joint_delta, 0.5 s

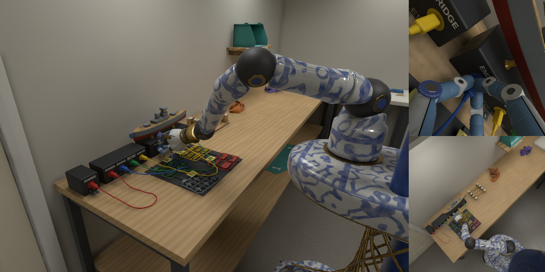R joints -46 69 -39 98 9 -29 99, 722 131 45, 86 -3 -51, 23 -87 44, 4, tips 0 -13 146, 2 1 144, -13 7 145. Torso joints 579. Base. Camera 49 826 514, 51 -76 -41, -83 -55 0

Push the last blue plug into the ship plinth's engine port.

R498500499506498492503508t500495500i503502501m497501500 B500500500
